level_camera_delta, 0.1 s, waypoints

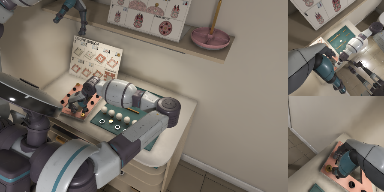R -380 967 835, 0 100 0, -97 0 25, 33, tips 20 33 153, 34 86 155, 9 86 154. L -326 430 882, -28 74 -62, -54 -65 -53, 119, tips 21 14 152, 30 -130 154, 6 -130 154. Base. Camera 1017, 2 70 71, 100 -3 0

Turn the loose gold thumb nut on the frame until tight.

R510500490500500500506t502495501i500499500m500500500 L502499499500498500500 B500500500
